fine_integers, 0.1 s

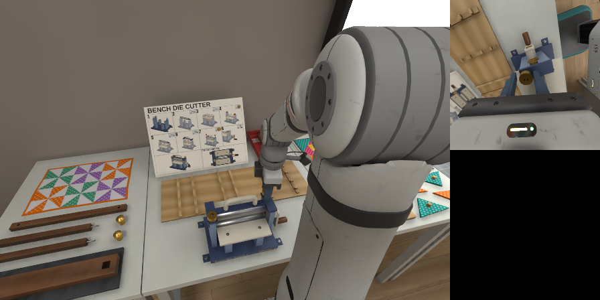R 417 -88 968, 1 -1 -100, -97 24 -1, 35. Base. Camera 7 132 1500, 76 -16 -63, -21 -98 0
41704,-8820,96766,-19300,24767,-126,3520,0,0,0

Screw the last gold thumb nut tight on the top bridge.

41727,-8800,96755,-25200,18697,-114,3520,1,0,0
